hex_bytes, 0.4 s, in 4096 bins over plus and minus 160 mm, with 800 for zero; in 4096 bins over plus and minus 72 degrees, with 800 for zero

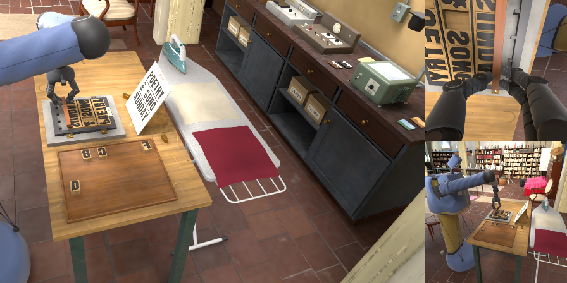R -492 972 1284, 0 100 4, -91 2 -40, 11, tips 0 -17 176, 15 17 178, -15 17 178. Base. Camera 1917, 12 64 76, 98 -18 0

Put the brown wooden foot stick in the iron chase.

72F8AC87D800800800FFF800800800800800800800800800800800800
